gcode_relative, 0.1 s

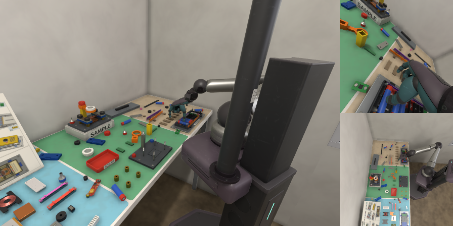R 448 -23 51, 0 0 -100, 86 50 0, 52, tips 15 1 125, 14 92 125, 6 44 68, -10 42 60, -22 40 54. Base. Camera -301 518 487, 77 -50 -41, -52 -85 6

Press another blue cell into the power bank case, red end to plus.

G91 G1 X-0.6 Y0.1 Z-4.1 A0.0 B0.0 C0.0 S51.9
M100 (middle) 0.0 0.1 1.7
M100 (ring) 0.0 -0.3 1.6
M100 (little) -0.9 0.9 -0.2
